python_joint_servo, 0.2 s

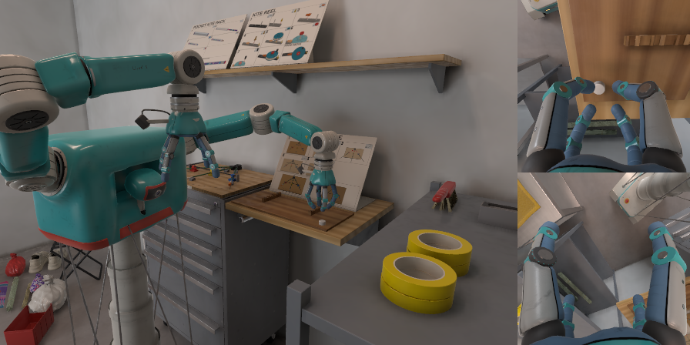R joints 116 56 -77 99 122 -98 -19, 395 -144 269, 0 0 -100, 0 100 0, 126, tips 0 -73 123, 72 0 123, 0 72 123, -72 0 123. L joints 99 53 -104 66 -65 77 145, 576 314 69, -1 1 -100, -48 88 1, 34, tips 0 24 123, 24 0 123, 0 -24 123, -23 0 123. Torso joints 483. Base. Camera 843 -703 431, -43 87 -24, 90 44 0
right.servo_j([2.019, 0.971, -1.337, 1.734, 2.131, -1.705, -0.332])
right.gripper.move(0.126)
right.move_thumb(0.000, -0.073, 0.123)
right.move_index(0.072, 0.000, 0.123)
right.move_middle(0.000, 0.072, 0.123)
right.move_ring(-0.072, 0.000, 0.123)
left.servo_j([1.728, 0.919, -1.814, 1.149, -1.131, 1.344, 2.535])
left.gripper.move(0.034)
left.move_thumb(0.000, 0.024, 0.123)
left.move_index(0.024, 0.000, 0.123)
left.move_middle(0.000, -0.024, 0.123)
left.move_ring(-0.023, 0.000, 0.123)
torso.move(0.483)
base.move(0.000, 0.000, 0.000)

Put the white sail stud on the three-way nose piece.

left.servo_j([1.718, 0.868, -1.806, 1.080, -1.125, 1.346, 2.532])
